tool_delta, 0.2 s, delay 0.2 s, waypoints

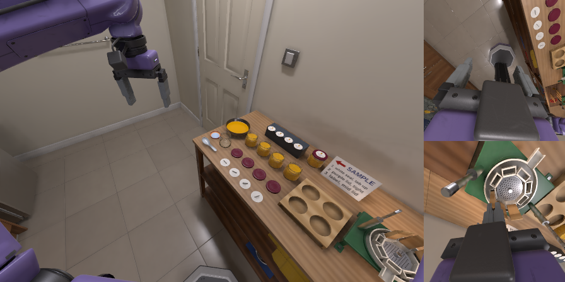R 680 546 81, 0 100 0, -98 0 19, 5. L -178 225 385, 0 100 0, 99 0 -11, 94. Base. Camera 707, 0 71 70, 100 0 0

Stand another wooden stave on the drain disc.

R501499504500500500495 L500500500 B500500500
